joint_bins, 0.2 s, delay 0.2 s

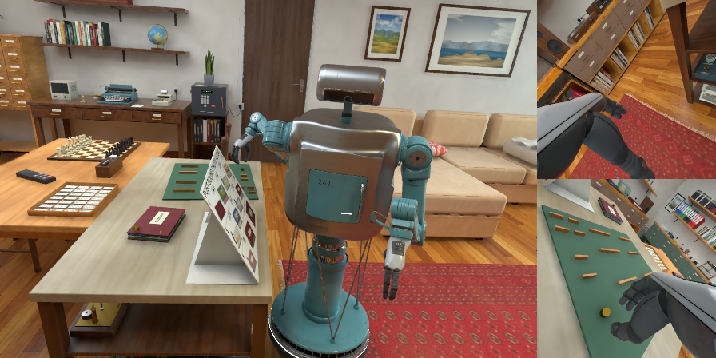R joints -47 -1 131 73 85 -108 -76, -261 -502 856, 0 0 -100, 78 -63 0, 33, tips 16 23 124, 24 70 125, 6 71 125. L joints 6 11 -13 144 1 -108 17, 368 195 760, -17 0 -99, -99 0 17, 96, tips 15 12 123, 21 -106 124, 4 -106 125. Torso joints 199. Base. Camera 1287 37 1388, -91 -23 -36, -27 96 6

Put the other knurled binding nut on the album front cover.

139 128 135 133 118 123 125 88 128 128 128 128 128 128 128 128 128 128 128 128 128 128 128 128 255 128 128 128 128 128 128 128 128 128 128 128 128 128
